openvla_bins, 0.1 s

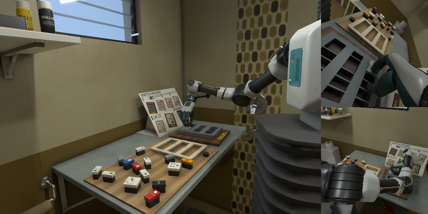R 176 104 1173, 2 99 16, -57 15 -81, 36, tips 15 21 124, 23 72 125, 6 73 125, -10 40 66, -21 39 60. Base. Camera 393, -4 -98 -18

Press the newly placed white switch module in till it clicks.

124 114 123 129 129 128 102 128 128 128 128 128 128 128 128 128 128 128 128 128 128 128 128 128 128
